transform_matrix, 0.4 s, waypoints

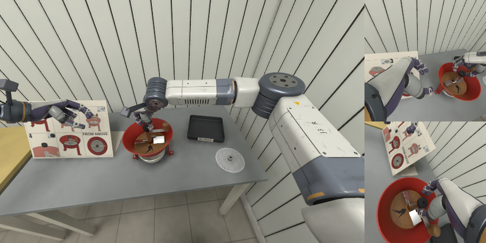R 562 95 1000, 0 0 -100, 78 62 0, 47, tips 12 16 125, 25 77 126, 7 78 126, -9 40 59, -22 41 53. L 541 301 1074, -1 -65 -76, -100 1 0, 45, tips 15 -17 124, 24 -77 126, 6 -77 125, -10 -40 66, -21 -39 59. Base. Camera 133 -10 1396, 74 -9 -67, -13 -99 0
right matrix: -0.621 0.784 0.002 0.562 0.784 0.621 0.000 0.095 -0.001 0.002 -1.000 1.000; gripper: 0.047; thumb: 0.012 0.016 0.125; index: 0.025 0.077 0.126; middle: 0.007 0.078 0.126; ring: -0.009 0.040 0.059; little: -0.022 0.041 0.053
left matrix: -0.004 -1.000 -0.006 0.541 -0.761 0.007 -0.648 0.301 0.648 0.002 -0.761 1.074; gripper: 0.045; thumb: 0.015 -0.017 0.124; index: 0.024 -0.077 0.126; middle: 0.006 -0.077 0.125; ring: -0.010 -0.040 0.066; little: -0.021 -0.039 0.059
base: 0.000 0.000 0.000

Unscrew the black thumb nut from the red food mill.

right matrix: -0.620 0.784 0.002 0.574 0.784 0.620 0.000 0.103 -0.001 0.002 -1.000 1.000; gripper: 0.063; thumb: 0.015 0.008 0.125; index: 0.025 0.085 0.126; middle: 0.007 0.085 0.126; ring: -0.010 0.040 0.066; little: -0.021 0.039 0.059
left middle: 0.007 -0.078 0.125
